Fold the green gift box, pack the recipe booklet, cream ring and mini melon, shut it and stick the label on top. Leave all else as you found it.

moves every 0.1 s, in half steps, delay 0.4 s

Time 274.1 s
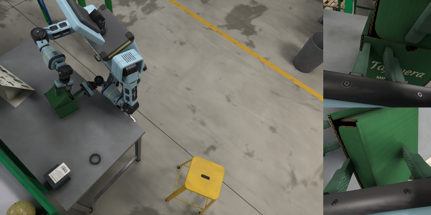C562 R359869464472593477427463442085e324806534 L375880462423515438437500578024e479885451

R508524506504500496500
R506526504504500494500
R506532504506500494500
R504536504506500494500
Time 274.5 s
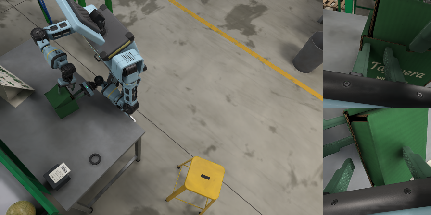C562 R363869467473594478426465442085e324807534 L375880462423514438437500578024e479885451

R502532502 L500500500
R500520500e500504500
R500508500500500498500
hold
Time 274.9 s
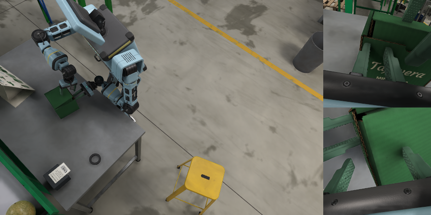C562 R365874468476595480425469441084e325810533 L375880462423514438437500578024e479885451

hold
R500482500
R500460502502500500460 L504498500
R496432508500500500460 L524480505498500500500e510496492
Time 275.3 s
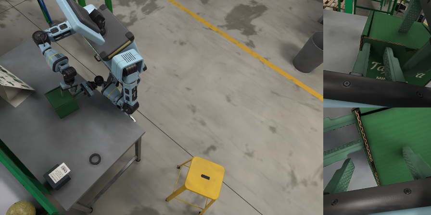C562 R365879469478596482425472440084e325812533 L375880462423514438437500578024e479885451

R493420518500502498460 L542464510498500500506
R481428521504510492460 L534462503496500498500
R467448521506518488460 L514468491492500496500
R441462522509524484468 L495460466484500493500
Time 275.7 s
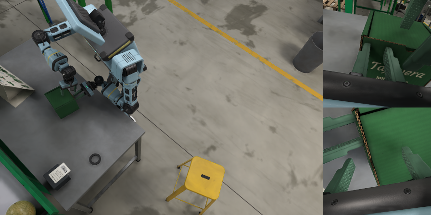C562 R365877469479596482425472440082e325810533 L375880462423515438437500578024e479885451

R421472525509528482500 L484446445478502489500e478482455
R411484529509530482500 L479442431473502483500e474474439
R411494529509528484500 L479444421469500481500e478466435
R409500527509528482500 L481454413469500481500e489458432
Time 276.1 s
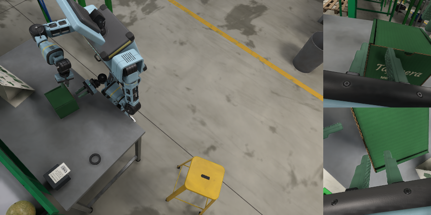C562 R361861473482597486420477445017e321803539 L382873462423514438438504578030e482884449

R417504525509528484500 L483470411471500479500e499454430
R449504516506518490500 L486488407471500477500e510452434
R484500505 L488502403471500477500e518448441
L492520402473500477500e526448447
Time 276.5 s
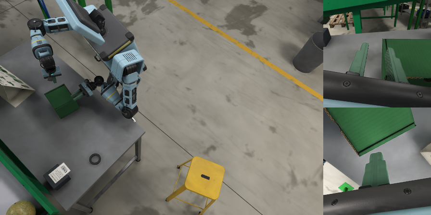C562 R343856479493600495408491462000e316803552 L378861448424510436440526576030e478879437

L494532400473500477500e528450455
L498536400475500475500e527454461
L502536400477500473500e527454467
L508534400477500471500e525454469
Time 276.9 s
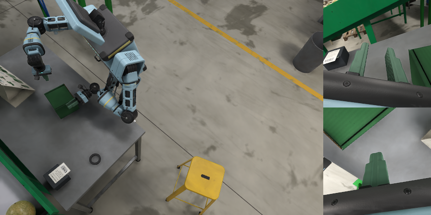C562 R331857482501600500403501475000e314804557 L374858428425508435447552567030e479868423

L516528401479500469500
L524526405481502467500
L528514405483502467500
L534512407485502465500
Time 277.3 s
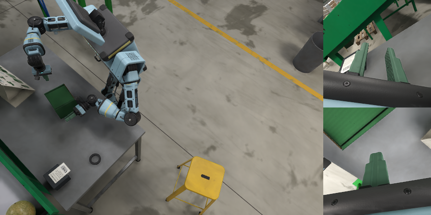C562 R332857482500600500403500475000e314804557 L374865407426509433459572555030e485858414

L537508409487504465500
L539508409489506466500
L538510407491506464500e521442483
L536512405495506464500e513446484
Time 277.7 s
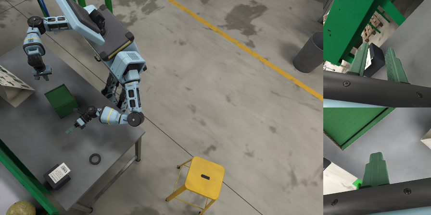C562 R332857482500600500403500475000e314804557 L378870385429516432478588543030e492848409

L534514401497508464500e505454486
L530520401499510464500
L526516407501510468500
L516508443501506480500
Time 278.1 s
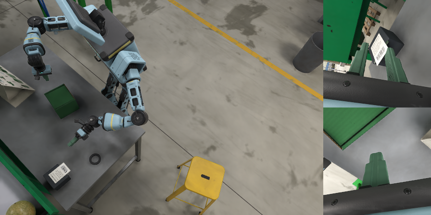C562 R332857482500600500403500475000e314804557 L386873366432529432504593536030e497836405

L507504482
hold
L500500502
L496504500500500502500
